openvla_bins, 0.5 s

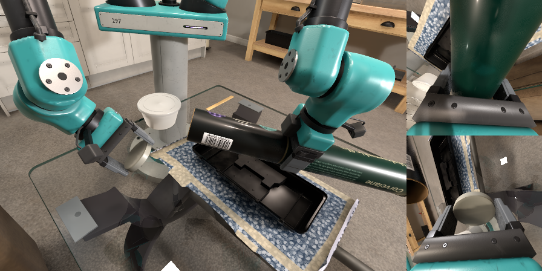R -152 40 451, 62 57 54, -63 77 -9, 76. L 194 38 462, -22 64 74, -15 72 -67, 72. Camera 502, 7 -77 -63

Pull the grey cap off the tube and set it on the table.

114 177 135 115 67 160 178 128 128 128 128 128 128 170
